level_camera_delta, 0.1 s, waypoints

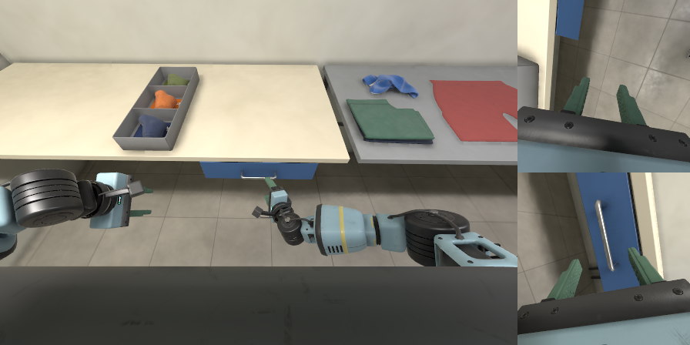R 34 616 371, -29 39 87, 1 -91 41, 72. L -296 445 231, 14 89 43, 1 44 -90, 43. Base. Head 0 54. Camera 1353, 0 81 59, 100 0 0

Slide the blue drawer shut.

R525483467497501499506 L501500500499500500500 B500500500 E500496
